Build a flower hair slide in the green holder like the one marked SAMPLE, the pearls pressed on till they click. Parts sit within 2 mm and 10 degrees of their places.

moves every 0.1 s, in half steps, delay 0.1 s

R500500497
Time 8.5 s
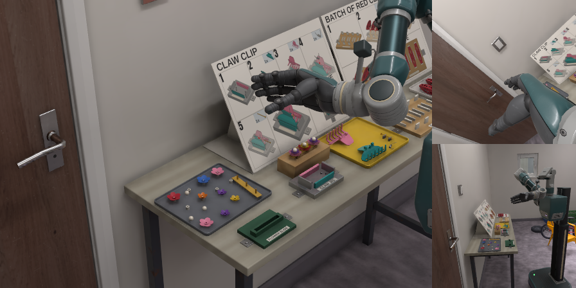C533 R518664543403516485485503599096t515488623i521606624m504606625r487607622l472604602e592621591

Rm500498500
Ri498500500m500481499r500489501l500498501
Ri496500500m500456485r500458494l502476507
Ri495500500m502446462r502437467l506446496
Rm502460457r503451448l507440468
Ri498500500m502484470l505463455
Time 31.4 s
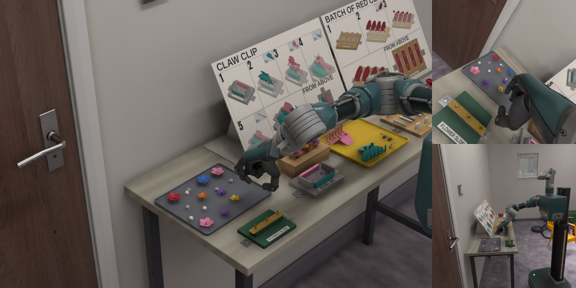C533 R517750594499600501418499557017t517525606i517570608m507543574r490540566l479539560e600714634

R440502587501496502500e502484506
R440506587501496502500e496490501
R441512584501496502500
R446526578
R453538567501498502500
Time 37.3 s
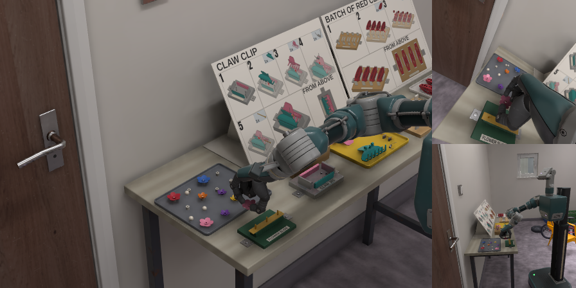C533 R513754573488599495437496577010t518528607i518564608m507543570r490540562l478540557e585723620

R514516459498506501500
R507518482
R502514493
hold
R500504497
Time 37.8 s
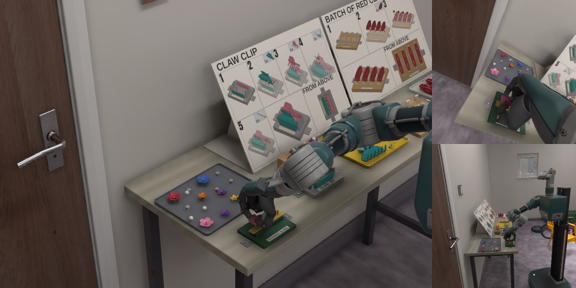C533 R515758568487599494439497579010t518528607i518564608m507543570r490540562l478540557e583726617

hold
hold
hold
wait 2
R502498499493498508500
R502498499488494517500
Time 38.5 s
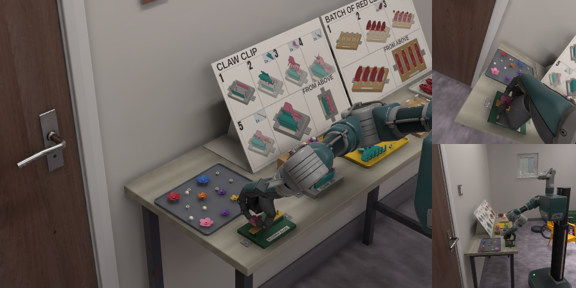C533 R515758567485599493438497579010t518528607i518564608m507543570r490540562l478540557e584727617

R503500500484492522500
R502500499486492521500
R500498497490496513500
hold
hold
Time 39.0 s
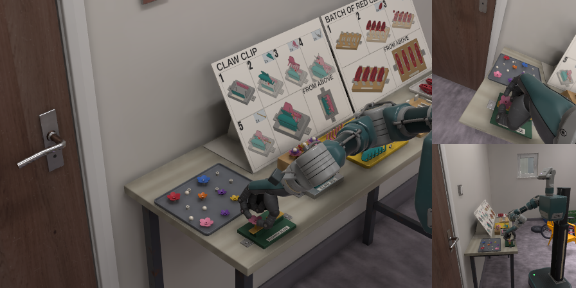C533 R514758567473595482435496576010t518528607i518564608m507543570r490540562l478540557e592730622

hold
hold
R500504497
R500508497
R500508497
R500508497
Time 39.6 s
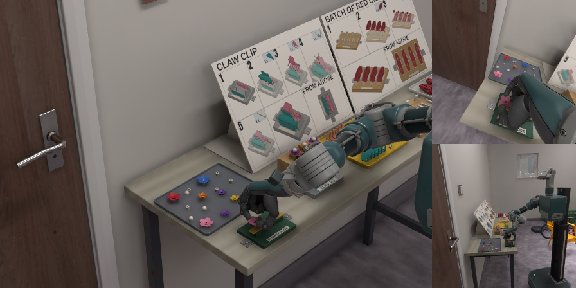C533 R514758567473595482435496576010t518528607i518564608m507543570r490540562l478540557e593730621

R500506497
R500504497
R500502497
hold
hold
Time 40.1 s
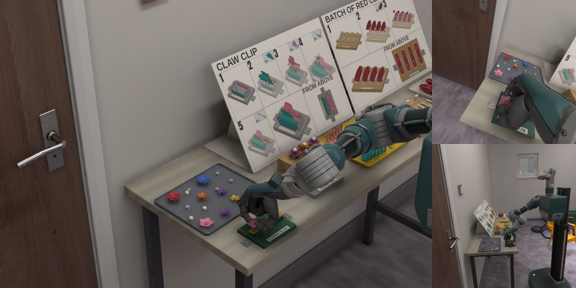C533 R514760567473595482435496576010t518528607i518564608m507543570r490540562l478540557e593731621

hold
hold
R502498499
R502494499
R499492498
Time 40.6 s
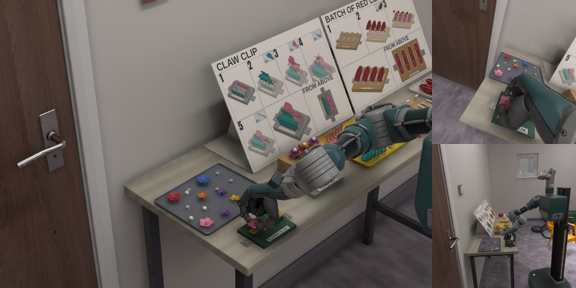C533 R514760567473595482435496576010t518528607i518564608m507543570r490540562l478540557e593731621

R499492498
R500494497
hold
hold
hold
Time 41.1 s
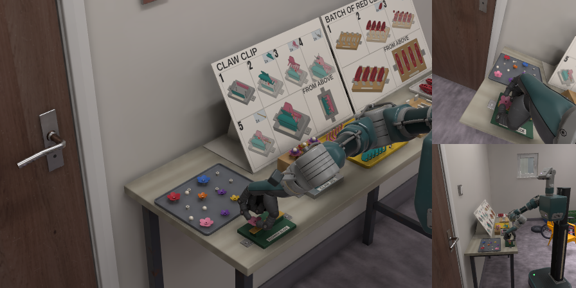C533 R514758567473595482435496576010t518528607i518564608m507543570r490540562l478540557e593730621

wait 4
R502500496
R502504496
R502506496e502498503
R500506497e501496504
R499504498
hold
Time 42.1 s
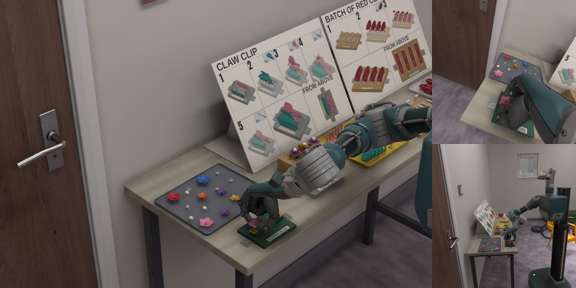C533 R514760567473595482435496576010t518528607i518564608m507543570r490540562l478540557e593730621

R502502499
hold
hold
R500500497
hold
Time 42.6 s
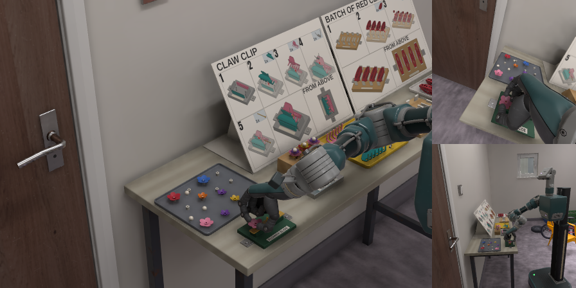C533 R515760567473595482435496576010t518528607i518564608m507543570r490540562l478540557e593730622

hold
R500498497
R500494497
R500492497
R500492497
R500494497
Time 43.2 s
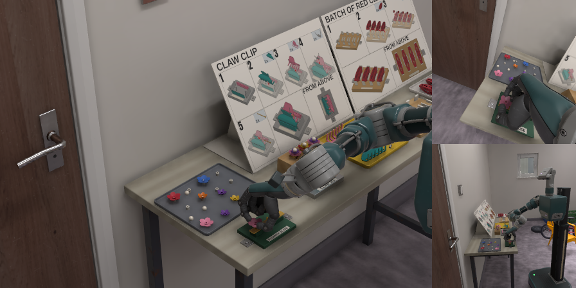C533 R515759567473595482435496576010t518528607i518564608m507543570r490540562l478540557e593730621

hold
hold
R500498497
hold
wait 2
R501500502494498512500
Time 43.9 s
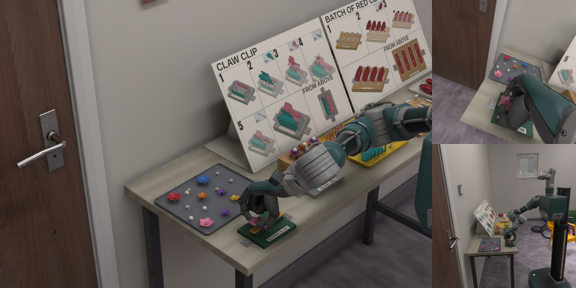C533 R515758567473595482435496576010t518528607i518564608m507543570r490540562l478540557e592730622

R502498503490496520500
R504500502492496516500
hold
R499500496
hold
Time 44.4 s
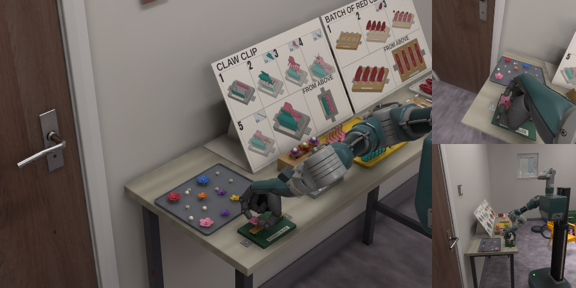C533 R515758567465590476434494575010t518528607i518564608m507543570r490540562l478540557e598731624

hold
hold
R500502497507502492500
R498504497514502485500
R496504495512502489500
R498504497506500495500
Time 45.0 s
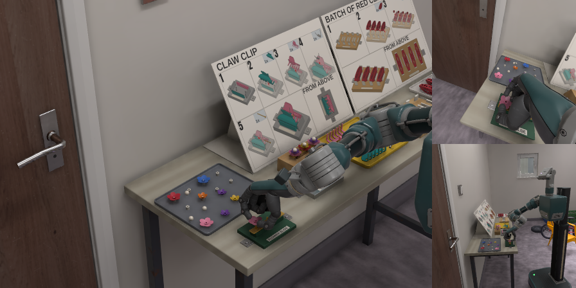C533 R514759567470594482434494575010t518528607i518564608m507543570r490540562l478540557e594730622

R502506499502500499500
R502506499
hold
hold
R500500497
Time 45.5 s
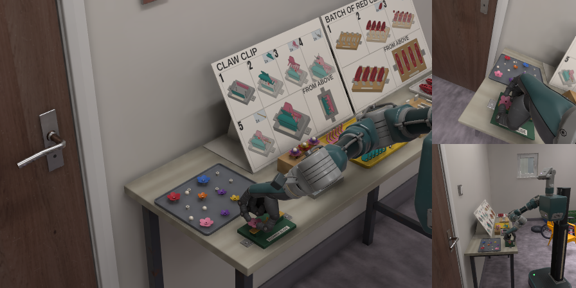C533 R514760567471594483434493575010t518528607i518564608m507543570r490540562l478540557e594731622

hold
hold
R500506497
R502512496
R503514498e504500502
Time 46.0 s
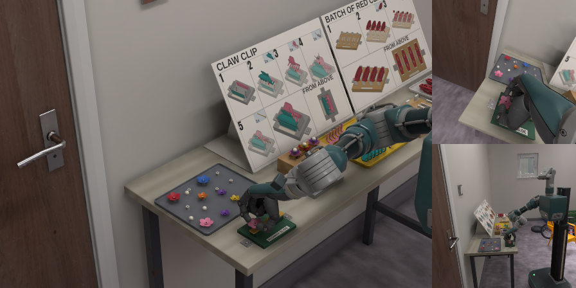C533 R514761567471594483434493575010t518528607i518564608m507543570r490540562l478540557e594731622

R503510498
R500504497i500499500
Rt500499500i500501500
Rt500498500i500502500
Rt500497500i500503500
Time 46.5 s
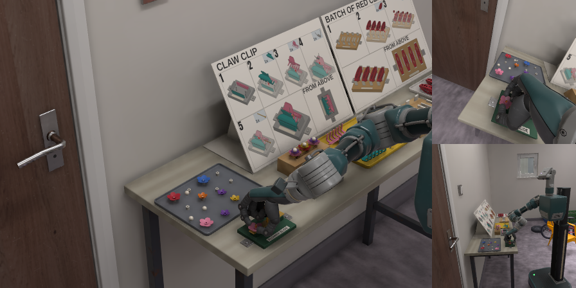C533 R515763567471594483434493575011t518528607i518564609m507543570r490540562l478540557e594731622

Rt499497500i499505500m500500502r500500502l500500501
Ri499504499m500500503l500500502
Ri500502499m500500503r500500502
Rr500500502
R500494497m500500501
R502488499l501499501
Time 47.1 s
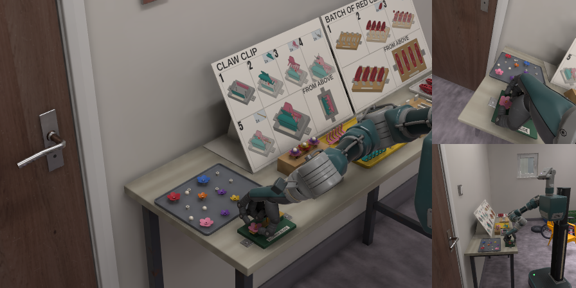C533 R515762567471594483434493575017t517525607i517569608m507543573r490540565l478540558e594731622

R502480499
R498476501m500500501
R488474507502496499500
R473478518505492496500
R450486537508486494500e488464514
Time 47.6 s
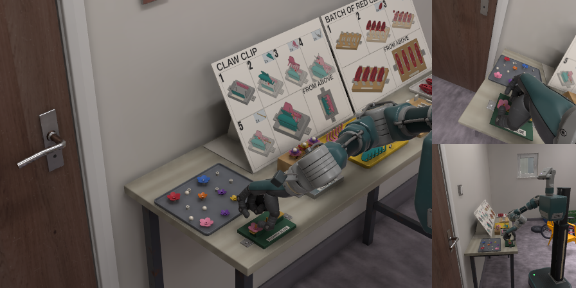C533 R514758568471594483433493574017t517525607i517569608m507543574r490540566l479539559e593729622

R433494550510480490500e486460515
R421498561512478489500e482456513
R418500564514476489500
R418498564514476489500
R418498564514476489500
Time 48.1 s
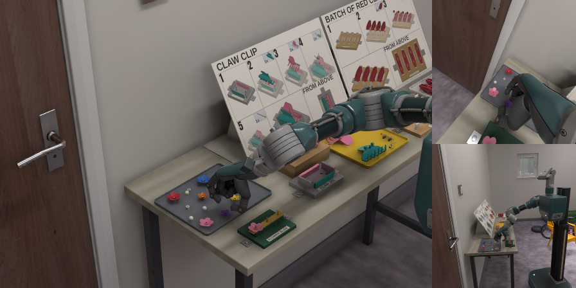C533 R497756582483598488421494562017t517525607i517569608m507543574r490540566l479539559e589719625

R416500565513476490500
R417502562513474490500e457464480
R420506560513476490500
R426512555513478490500
R449524538510486493500
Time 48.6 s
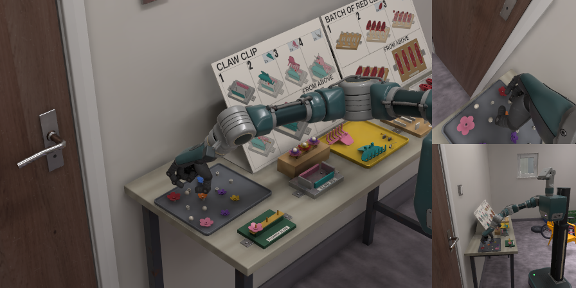C533 R474757601496600497409498541017t517525607i517569608m507543574r490540566l479539559e576710619

R471530522506492498500
R490528507
R500520500503498500500
R502512496
hold
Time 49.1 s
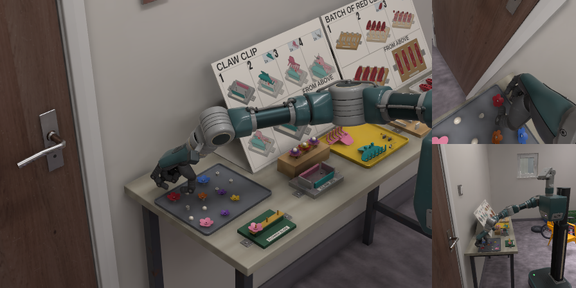C533 R469762606499600500406499535017t517525607i517569608m507543574r490540566l479539559e574711615

R500500497
hold
hold
R500504500500502500500
R500508500
R500512497
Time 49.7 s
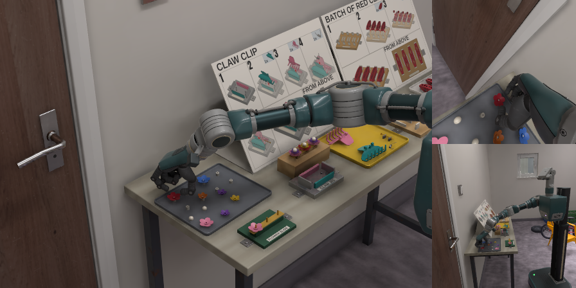C533 R469764606499600501407499536017t517525607i517569608m507543574r490540566l479539559e574711615

R500512497
R500510497
R500506497
hold
hold
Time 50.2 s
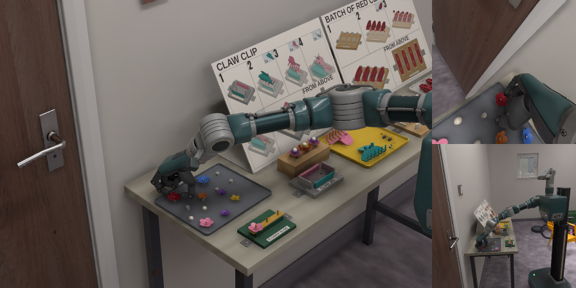C533 R469766606499600501407499536017t517525607i517569608m507543574r490540566l479539559e574713614

Rt501503500i500497500
Rt501505500i500495500
hold
Rt500501500i501495500
Rt500498500i500499500
Rt500500499i500499499m500500498r500500499l500500499
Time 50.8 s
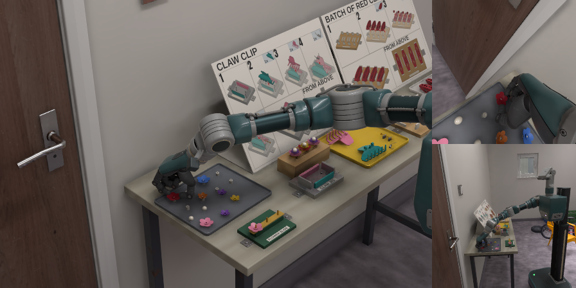C533 R469766606499600501407498536011t517527607i518564608m507543574r490540566l479539559e574713614

Rm500500497r500500498l500500498
Rt500503499i500498499r500500497
Ri500498500m500500498l500501498
Rt500501500m500500498r500501498
R502498499
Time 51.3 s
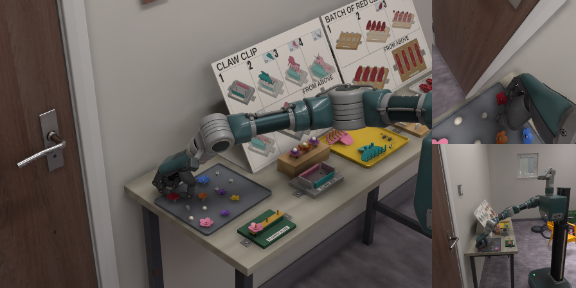C533 R469766606499600501407498536011t517528606i518564608m507543571r490540563l479540557e574713614

R502494499
R500490497
R500486497
R500482497t500502499i500498499
R502484499
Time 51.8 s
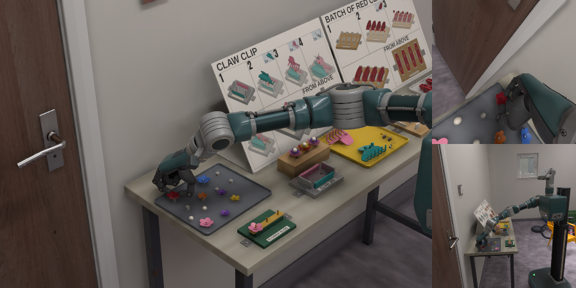C533 R469764606499600501407499536010t517528607i518564608m507543570r490541562l478540556e574712615

R500490497
R502494496
hold
hold
hold
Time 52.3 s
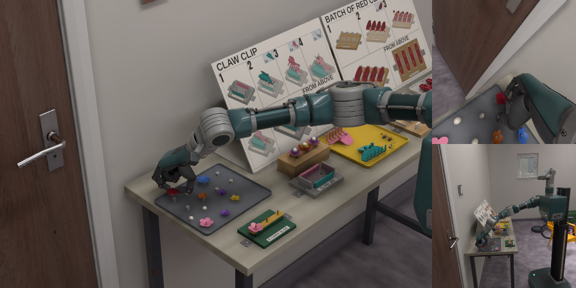C533 R469762606499600501407498536010t517529606i518564608m507543570r490541562l478540556e574711615

R506484495
R516468491e508484514
R542460476503496500500e524482532
R571466462503492498500e541488544
R590476450505490496500
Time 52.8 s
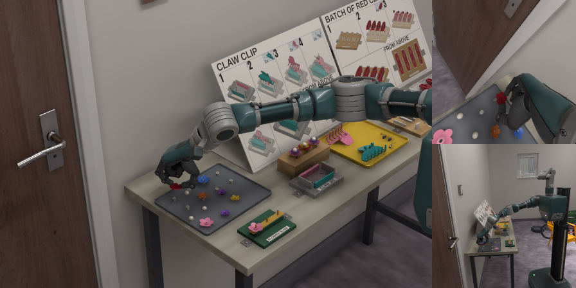C533 R475756602498600502406498534010t517529606i518564608m507543570r490541562l478540556e579708622

R598486447505490496500
R601496445505490496500
R601500445505490496500e543504530
R601500442505490496500e536498525
R600498443505490496500
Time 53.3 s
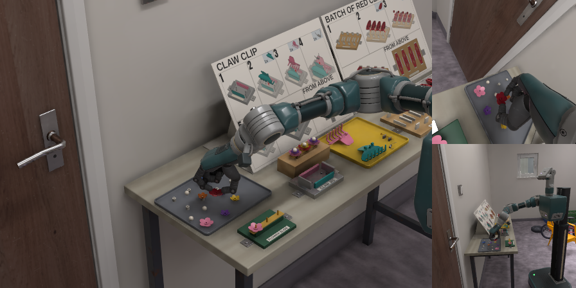C533 R500754589500600506403498526010t517529606i518564608m507543570r490541562l478540556e591709631

R599500446506490495500
R593504451506490495500
R570510460
R544518472500496497500
R521518484500498497500
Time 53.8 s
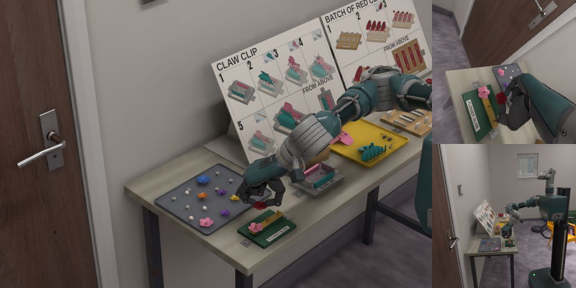C533 R521755578501599511402499519010t517529606i518564608m507543570r490541562l478540556e596711633

R505514494502498499500
R500508497
R500504497
hold
hold
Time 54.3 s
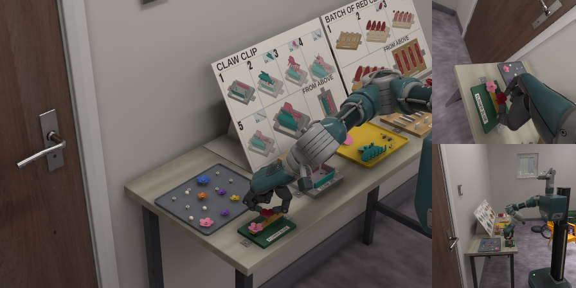C533 R523758577502599511402500518010t517529606i518564608m507543570r490541562l478540556e597713633

hold
hold
hold
R500502497
R500504497
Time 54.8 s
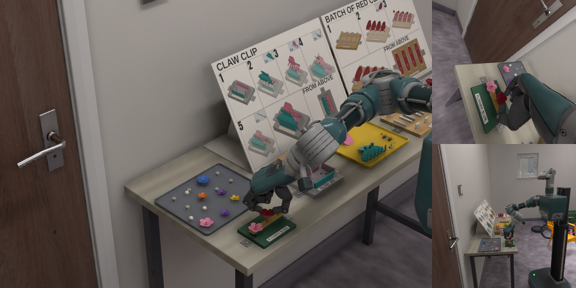C533 R523758577502599511402500518010t517529606i518564608m507543570r490541562l478540556e597713633

R500506497
R502506499
R502506499
R500504497
R500502497
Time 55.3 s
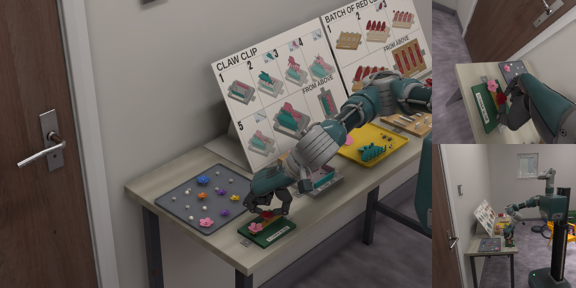C533 R523760577502599511402500518010t517529606i518564608m507543570r490541562l478540556e597714633

R500502497
hold
hold
hold
R500504497
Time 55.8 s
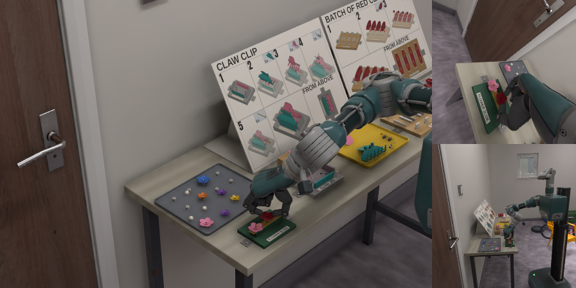C533 R523760577502599511402500518010t517529606i518564608m507543570r490541562l478540556e597714633

R500508497e501498502
R500512497
R500508497t500501500
Rt500501500i500499500
Rt500499500i500501500
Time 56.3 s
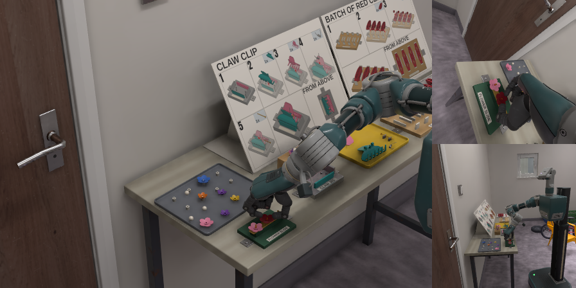C533 R523762577502599511402500518010t517529607i518564608m507543570r490541562l478540556e598715633

R500500497t500498500i500502500
Rt500497500i500503500
Rt499497500i499504500m500500502r500500501l500500501
Rm500500503r500500502l500500502
Rt500499500m500500503
